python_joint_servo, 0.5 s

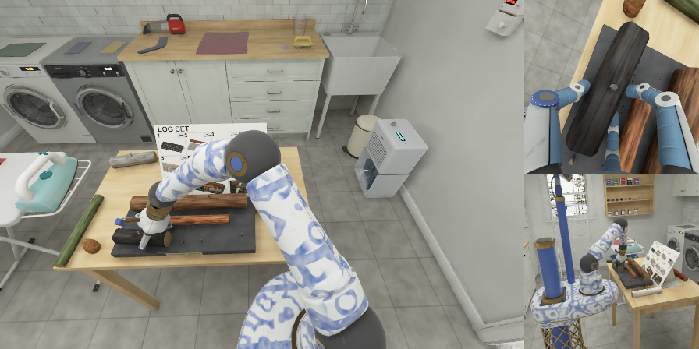R joints -29 51 32 93 -14 19 65, 381 514 71, 1 48 -87, 99 -11 -6, 53, tips 0 -43 147, 26 16 145, -25 18 145. Torso joints 568. Base. Head -2 49. Camera 18 148 770, 66 -3 -75, -4 -100 0
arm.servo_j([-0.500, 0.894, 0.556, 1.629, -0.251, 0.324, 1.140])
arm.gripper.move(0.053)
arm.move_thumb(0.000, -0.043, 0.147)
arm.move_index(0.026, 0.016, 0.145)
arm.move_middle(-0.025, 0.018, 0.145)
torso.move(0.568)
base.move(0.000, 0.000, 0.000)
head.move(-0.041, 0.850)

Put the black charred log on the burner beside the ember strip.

arm.servo_j([-0.501, 0.896, 0.555, 1.628, -0.252, 0.323, 1.140])
arm.gripper.move(0.069)
arm.move_thumb(0.000, -0.049, 0.147)
arm.move_index(0.036, 0.021, 0.146)
arm.move_middle(-0.037, 0.022, 0.146)
head.move(-0.044, 0.850)
